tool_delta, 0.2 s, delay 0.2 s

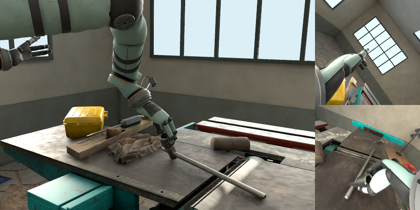R 28 260 825, 28 92 28, 59 6 -81, 26, tips 13 18 104, 18 56 105, 3 57 104. L -330 23 977, 98 -20 8, 7 -6 -100, 0, tips 54 -81 67, 19 -68 88, 4 -70 93. Camera 325, 0 20 98, 100 -1 0

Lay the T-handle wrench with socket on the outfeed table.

R472502508499506500485t504532488i499479491m501486494 L500500499500500500500t500501500i500500500m500500500
